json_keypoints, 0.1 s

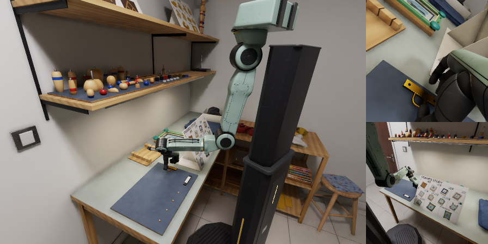R 411 172 38, 0 0 -100, 42 -91 0, 30, tips 21 22 128, 22 90 130, 8 52 89, -13 48 80. Base. Camera -362 717 741, 71 -60 -38, -63 -77 3
{"arm": {"points": [410.7, 171.4, 157.6, 400.7, 194.4, 37.7, 421.5, 149.2, 37.6], "thumb": [21.4, 22.3, 128.3], "index": [22.0, 89.9, 130.0], "middle": [8.3, 52.4, 89.4], "ring": [-13.2, 48.4, 79.9]}, "base": [0.0, 0.0, 0.000]}

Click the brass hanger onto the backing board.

{"arm": {"points": [411.3, 171.7, 141.3, 400.2, 194.1, 21.3, 421.4, 149.1, 21.3], "thumb": [21.5, 22.1, 128.3], "index": [22.1, 89.9, 130.0], "middle": [8.3, 52.4, 89.7], "ring": [-13.2, 48.3, 80.2]}}
